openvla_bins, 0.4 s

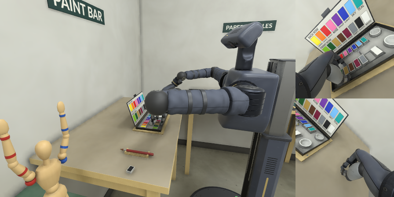R 149 11 1255, -4 96 28, -99 -7 8, 0, tips 14 37 123, 19 48 125, 6 44 68, -10 41 61, -21 40 55. L 56 148 947, -4 95 30, 96 12 -26, 19, tips 15 -23 125, 15 -69 126, 7 -44 64, -10 -42 58, -21 -41 52. Camera 433, -1 -96 -28

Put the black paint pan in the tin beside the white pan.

128 128 128 128 128 128 0 128 128 128 128 128 128 128 128 128 128 128 128 128 128 128 117 121 91 128 97 119 72 128 131 128 128 124 128 128 128 135 128 129 133 128 129 131
